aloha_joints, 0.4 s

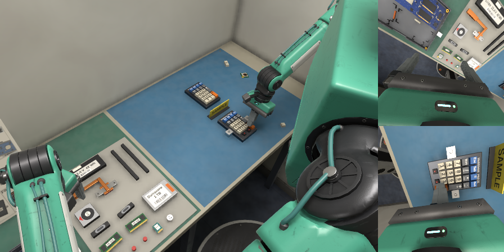R joints -17 74 -43 120 41 -41 -16, 248 -363 48, 8 21 -97, 92 -40 -1, 0. L joints 46 49 -52 103 64 -97 42, 561 309 255, 0 0 -100, 0 -100 0, 110. Torso joints 869. Base. Camera 214 486 943, 21 -62 -76, -92 -39 6
[0.800, 0.863, -0.908, 1.792, 1.117, -1.694, 0.736, 1.00, -0.304, 1.286, -0.746, 2.095, 0.707, -0.714, -0.282, 0.00, 0.869, 0.000, 0.000, 0.000]

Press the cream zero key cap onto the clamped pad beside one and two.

[0.799, 0.864, -0.908, 1.794, 1.117, -1.693, 0.738, 1.00, -0.351, 1.390, -0.683, 2.159, 0.706, -0.693, -0.082, 0.27, 0.870, 0.000, 0.000, -0.001]
